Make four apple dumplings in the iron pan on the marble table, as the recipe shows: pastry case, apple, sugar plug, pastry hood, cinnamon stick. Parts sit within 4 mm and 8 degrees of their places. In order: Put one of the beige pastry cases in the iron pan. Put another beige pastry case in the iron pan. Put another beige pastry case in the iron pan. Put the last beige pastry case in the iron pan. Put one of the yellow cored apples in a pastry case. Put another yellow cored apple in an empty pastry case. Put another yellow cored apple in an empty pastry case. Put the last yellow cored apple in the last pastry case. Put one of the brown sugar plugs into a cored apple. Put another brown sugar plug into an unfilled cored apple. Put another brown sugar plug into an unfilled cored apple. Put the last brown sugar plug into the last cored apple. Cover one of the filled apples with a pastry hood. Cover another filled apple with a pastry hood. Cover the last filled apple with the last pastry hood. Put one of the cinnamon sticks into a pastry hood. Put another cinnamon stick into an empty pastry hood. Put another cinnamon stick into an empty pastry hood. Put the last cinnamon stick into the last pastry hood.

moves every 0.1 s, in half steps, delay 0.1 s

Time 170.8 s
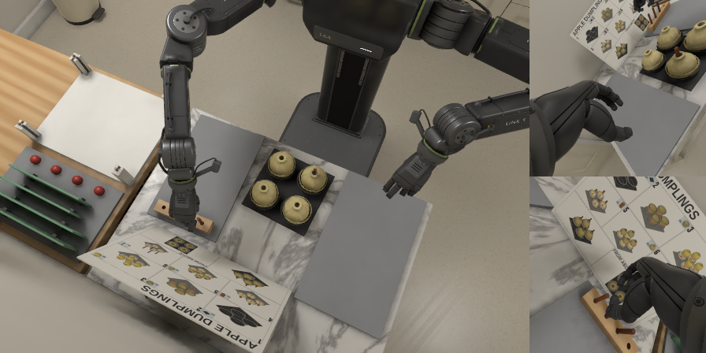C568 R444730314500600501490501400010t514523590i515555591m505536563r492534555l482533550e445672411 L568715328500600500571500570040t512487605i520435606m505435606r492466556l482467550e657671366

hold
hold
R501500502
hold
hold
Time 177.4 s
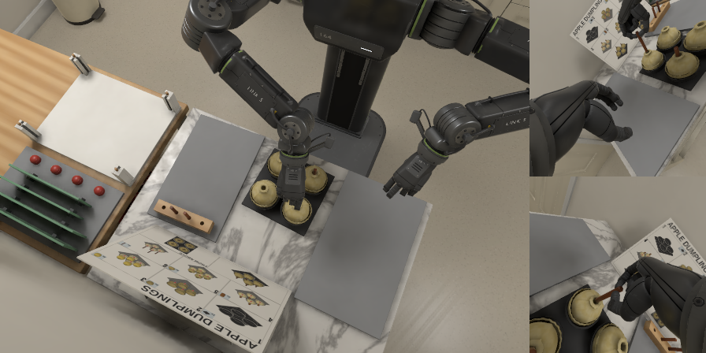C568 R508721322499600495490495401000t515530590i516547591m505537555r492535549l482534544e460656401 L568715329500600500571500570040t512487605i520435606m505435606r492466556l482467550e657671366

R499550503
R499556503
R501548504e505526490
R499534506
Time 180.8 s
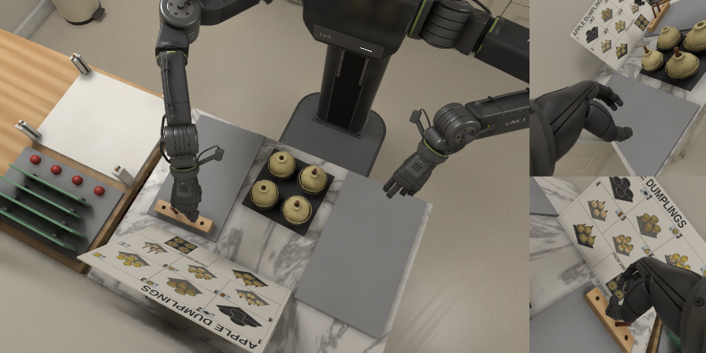C568 R444724318501600499491499400010t514523591i515555592m505537562r492534555l482533550e442667416 L568715329500600500571500570040t512487605i520435606m505435606r492466556l482467550e657671366

R467536500
R487522502
R498510501
hold
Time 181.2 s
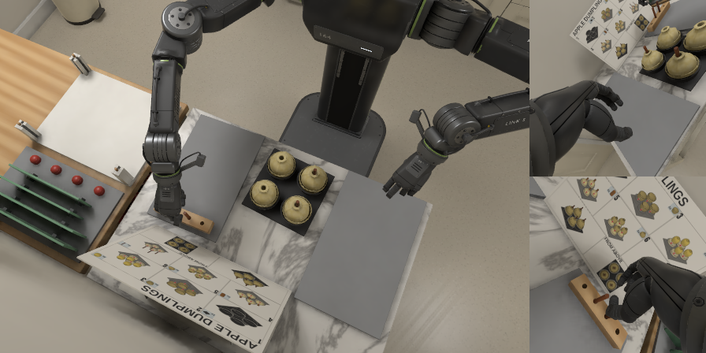C568 R435730318500600500491500400010t514523591i515555592m505537562r492534555l482533550e442673414 L568715329500600500571500570040t512487605i520435606m505435606r492466556l482467550e657671366

R501502502500502500500
hold
hold
hold
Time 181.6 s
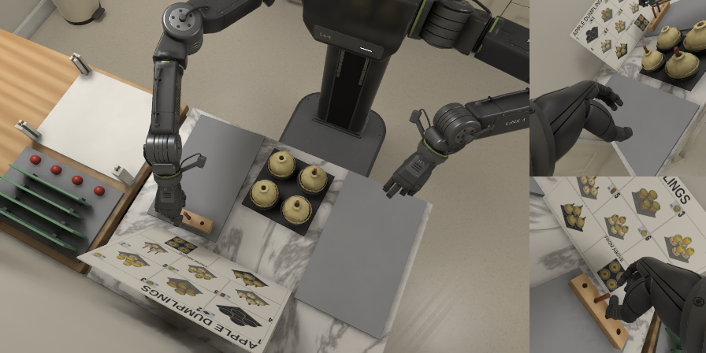C568 R435731317500600500490500401010t514523591i515555592m505537562r492534555l482533550e442673414 L568715329500600500571500570040t512487605i520435606m505435606r492466556l482467550e657671366

hold
hold
hold
R502498503
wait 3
R499514503
R501530502
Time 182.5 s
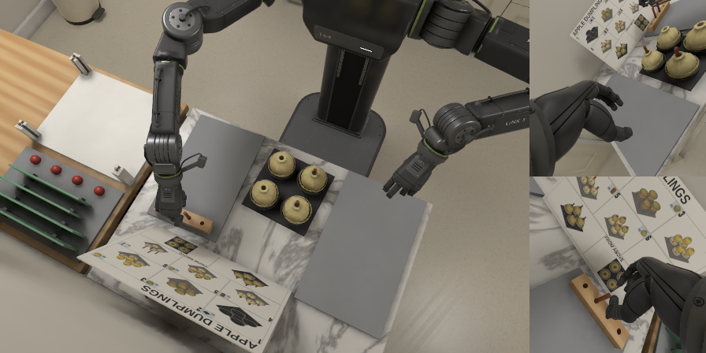C568 R435731318500600500490500401010t514523591i515555592m505537562r492534555l482533550e442673414 L568715329500600500571500570040t512487605i520435606m505435606r492466556l482467550e657671366

R501540502
R501536502
R501526504
R501516504
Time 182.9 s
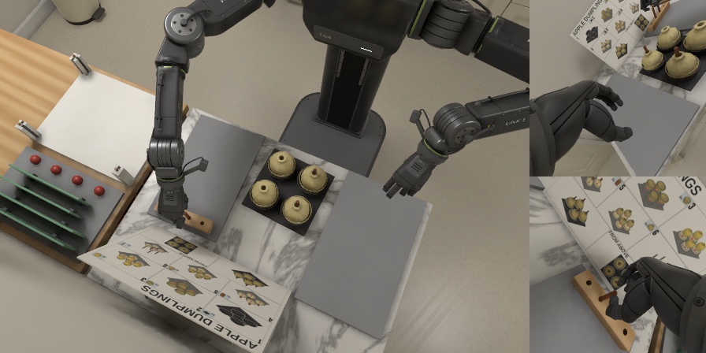C568 R435736317500600500490500401010t514523591i515555592m505537562r492534555l482533550e443676413 L568715329500600500571500570040t512487605i520435606m505435606r492466556l482467550e657671366

R501510504e503500493
Rt500503500i500497500
R501502502t500505500i500495500
Ri500495500
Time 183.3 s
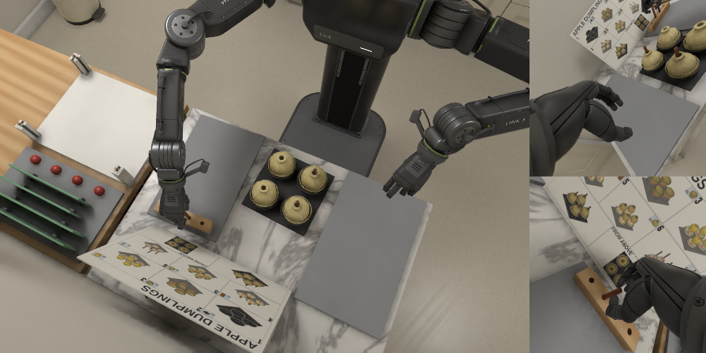C568 R435739318500600500490500401009t514524591i515554592m505537562r492534555l482533550e443677413 L568715329500600500571500570040t512487605i520435606m505435606r492466556l482467550e657671366

Ri501494500
Ri501494500
Rt500501499i501494499
Rt500498499i500498499
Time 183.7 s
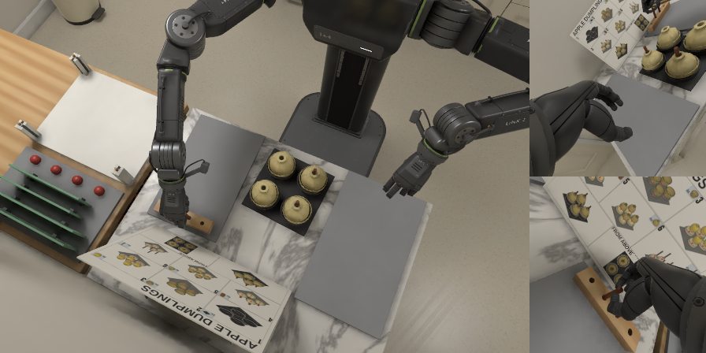C568 R435739317500600500490500401002t514528591i515548592m505537562r492534555l482533550e443677413 L568715329500600500571500570040t512487605i520435606m505435606r492466556l482467550e657671366

Rt500502498i500498498l500500499
R499496503t501504498i501497498m500500497r500500498l500500498
R499476503
R502452503t501505499i501496499r500500497l501500498
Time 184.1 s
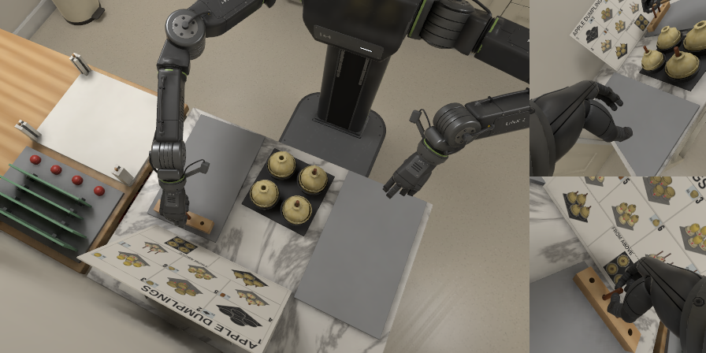C568 R435739317500600500490500401001t514528590i516546591m505537561r492533555l482533550e443677413 L568715329500600500571500570040t512487605i520435606m505435606r492466556l482467550e657671366

R508424505m500500497l501500498
R520406509i500496498r500500498
R548406519498500501500m500500497r500500498l500500498
R582418530m500500498r500500498l500500498e490430533
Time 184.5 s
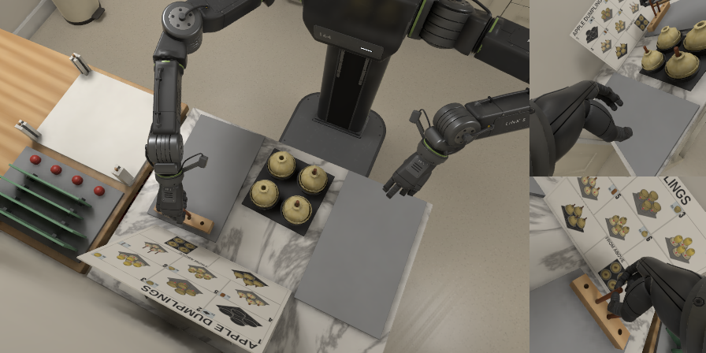C568 R436729318500600500490500401000t515529590i516546592m505537557r492533552l483533547e442671415 L568715329500600500571500570040t512487605i520435606m505435606r492466556l482467550e657671366

R610446541497498499500
R627470544497498499500
R633490547497500499500m500500499r500501499l500501499
R636498547497500499500
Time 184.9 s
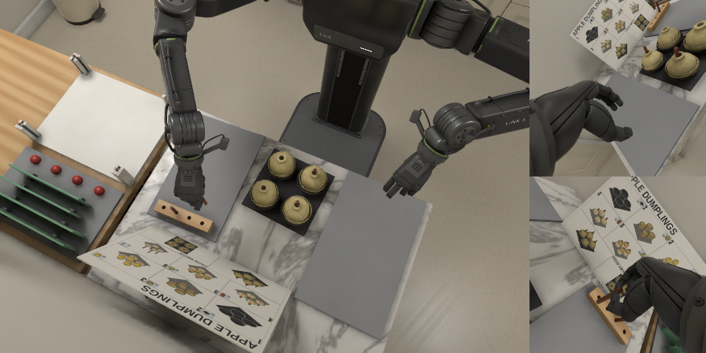C568 R452718323499600498490498401000t515528590i516546592m505537555r492533550l482533545e440660420 L568715329500600500571500570040t512487605i520435606m505435606r492466556l482467550e657671366

R634500549e514470493
R630500546497500499500e519474485
R612504539r499501499l500501499e520480480
R587508531499500498500e517490479
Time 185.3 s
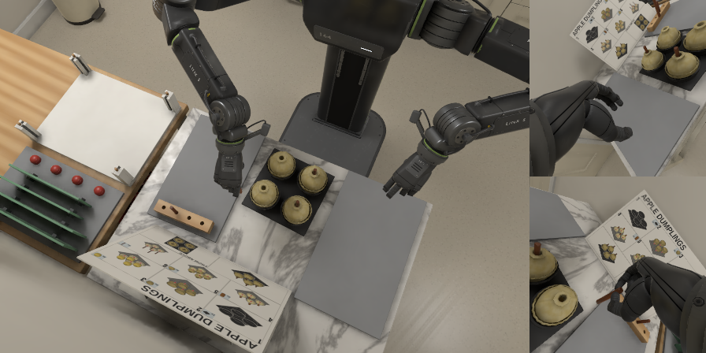C568 R475717331499600496490496401000t515528590i516546592m505537555r492534549l482534545e442655420 L568715329500600500571500570040t512487605i520435606m505435606r492466556l482467550e657671366

R552510521
R525510512
hold
R499504503
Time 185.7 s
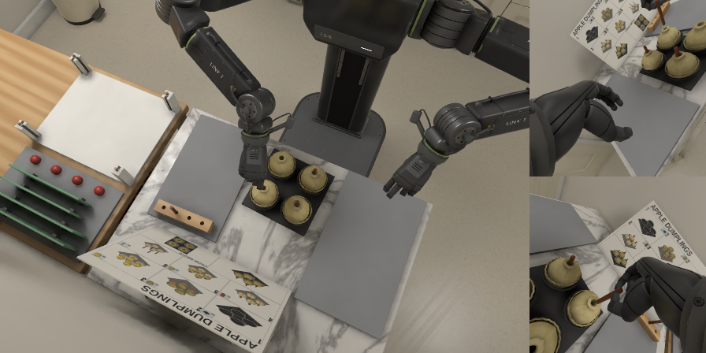C568 R486719334499600495490495401000t515528590i516546592m505537555r491535548l482535544e444654418 L568715329500600500571500570040t512487605i520435606m505435606r492466556l482467550e657670366

R499502503
hold
hold
hold
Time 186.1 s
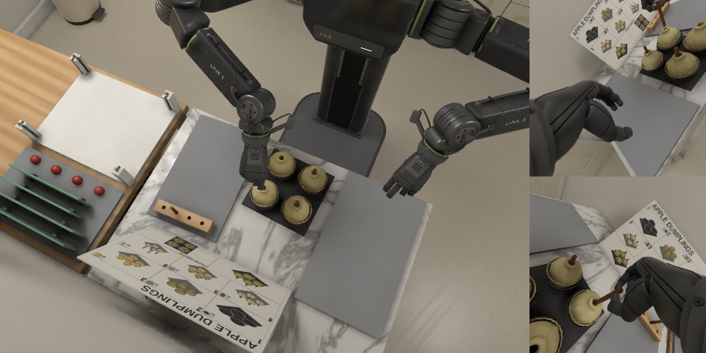C568 R486719335499600495490495401000t515528590i516546592m505537555r491535548l482535544e444654417 L568715329500600500571500570040t512487605i520435606m505435606r492466556l482467550e657670366

R501500502499500498500
R501504502498500497500
R501510502
R499516503
R499526503
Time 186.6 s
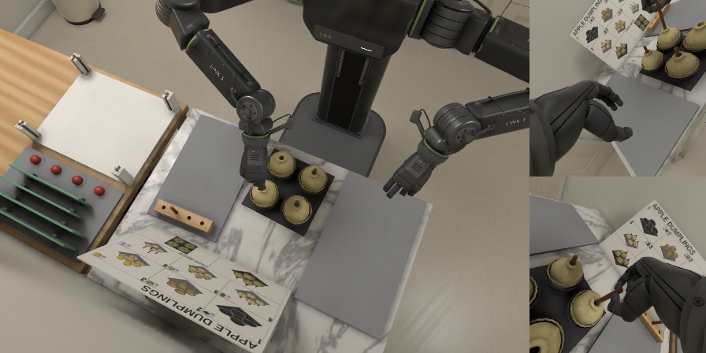C568 R487721334501600495490495401000t515528590i516546592m505537555r491535548l482535544e444655417 L568715329500600500571500570040t512487605i520435606m505435606r492466556l482467550e657670366

R499536503
R499550503
R499556503
R499550503e501526490
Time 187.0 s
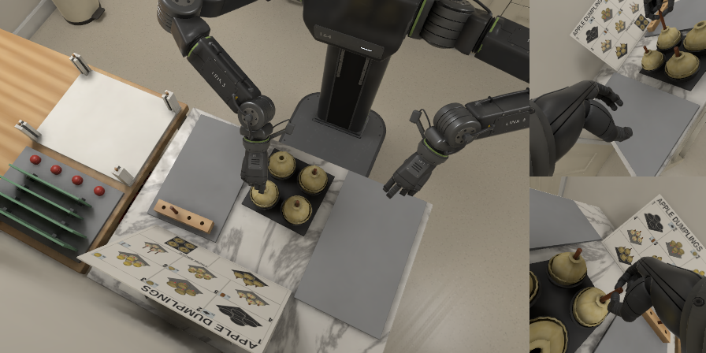C568 R487727334501600495490495401000t515528590i516546592m505537555r491535548l482535544e444658416 L568715329500600500571500570040t512487605i520435606m505435606r492466556l482467550e657670366

R499536503
R499520503
R499510503
hold
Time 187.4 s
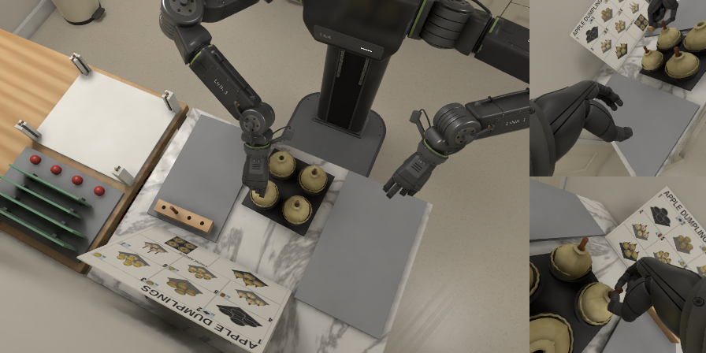C568 R487734334501600495490495401000t515528590i516546592m505537555r491535548l482535544e444662415 L568715329500600500571500570040t512487605i520435606m505435606r492466556l482467550e657671366

Rt500503499
Rt500501499i500499499
R499498503t500499500i500501500
Rt500499500
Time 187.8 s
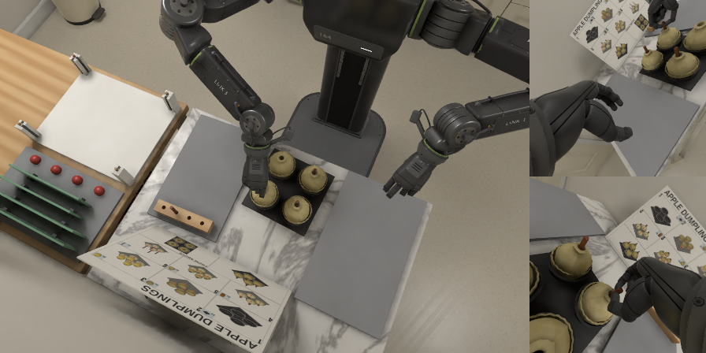C568 R487734334501600495490495401001t514528590i516546592m505537555r491535548l482535544e444663415 L568715329500600500571500570040t512487605i520435606m505435606r492466556l482467550e657671366

Rt500498500i500502500
Rt500497500i499503500
Rt500496500i499504500
Rt500498500i499505500m500500503r500500502l500499502
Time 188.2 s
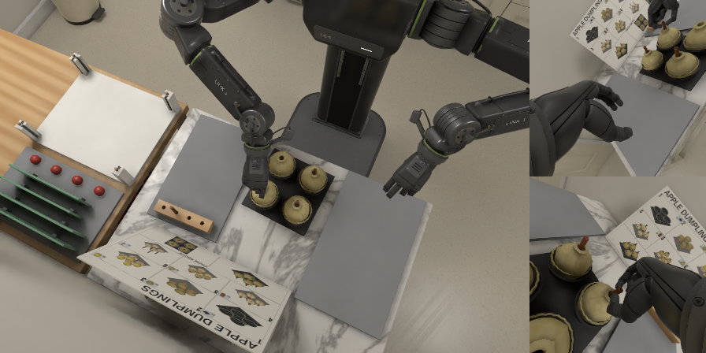C568 R487734334501600495490495401005t514525590i515549592m505537555r491535548l482535544e444663415 L568715329500600500571500570040t512487605i520435606m505435606r492466556l482467550e657671366

R499494503t500501500m500500505r500498503l500499503
R498474501m500500505r500499505
R488450500m500500504l501499503
R454440492502500499500r500501503
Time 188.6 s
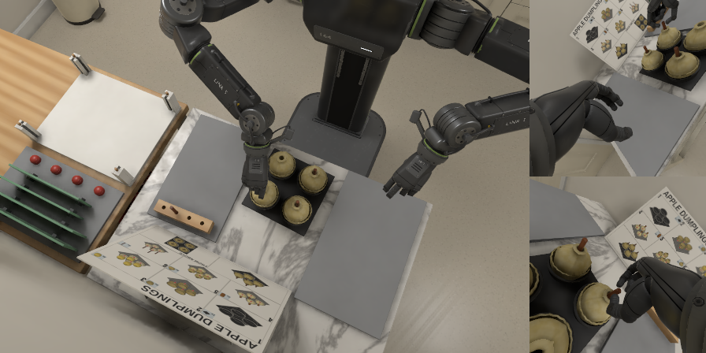C568 R486732334501600495490495401007t514525590i515553592m505537559r491534552l482534547e444662415 L568715329500600500571500570040t512487605i520435606m505435606r492466556l482467550e657671366

R416446485503498501500t500498500i500502499m500500502r500500502l501499502e486472530
R385464477503500501500l500500501
R369480475503500501500r500500501l500500501
R364492474503500501500m500500501l500500501
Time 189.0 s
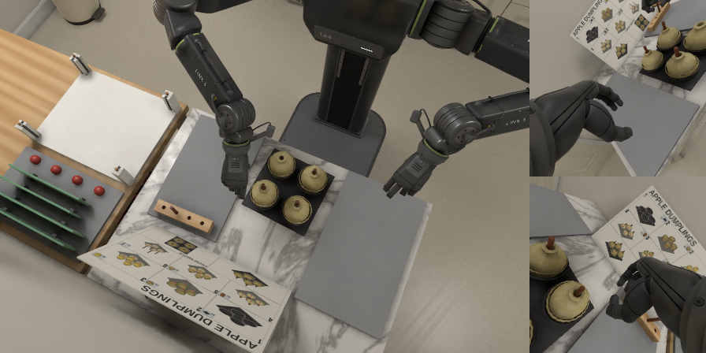C568 R472724331501600496490496401009t514524590i515555591m505537562r491534555l482533549e441657420 L568715329500600500571500570040t512487605i520435606m505435606r492466556l482467550e657671366

R363496472503500501500
R363498472
R364500474501500502500
R364506474501500502500e503542479
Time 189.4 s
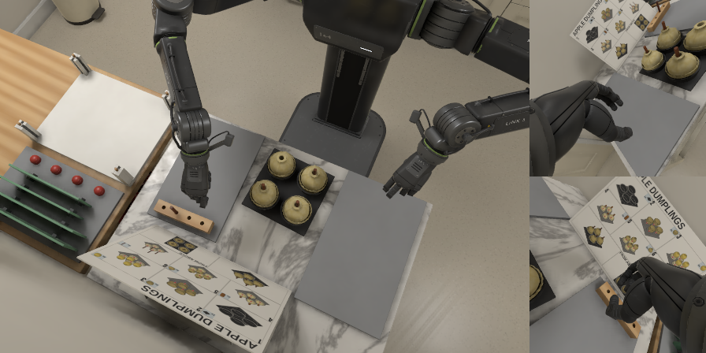C568 R449723326501600498490498400010t514524590i515555591m505537562r491534555l482533550e438661423 L568715329500600500571500570040t512487605i520435606m505435606r492466556l482467550e657671366

R372514476
R400528482501500502500
R433540489
R466536496
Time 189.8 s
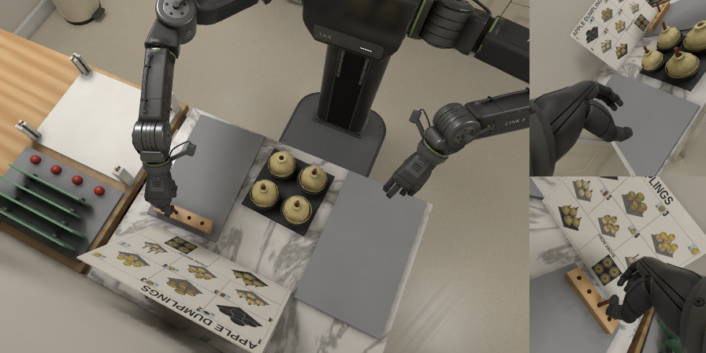C568 R428726322501600500490500400010t514524590i515555591m505537563r491534555l482533550e439669419 L568715329500600500571500570040t512487605i520435606m505435606r492466556l482467550e657671366

R487524499
R498510501
R501504502501500502500
R501502502
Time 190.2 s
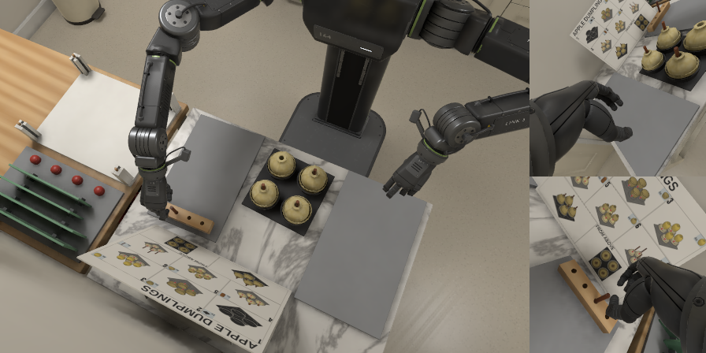C568 R425730321501600500490500400010t514524590i515555591m505537563r491534555l482533550e440673417 L568715329500600500571500570040t512487605i520435606m505435606r492466556l482467550e657671366

hold
hold
hold
R502514503
R502530503
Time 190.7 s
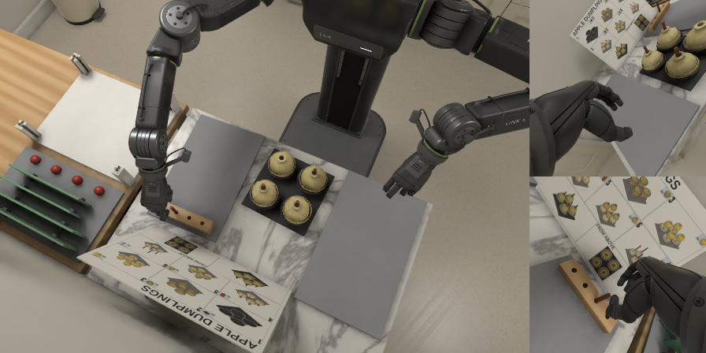C568 R425731321500600500490500400010t514524590i515555591m505537563r491534555l482533550e441674417 L568715329500600500571500570040t512487605i520435606m505435606r492466556l482467550e657671366

R502538503
R501536502
R501524502
R501516502
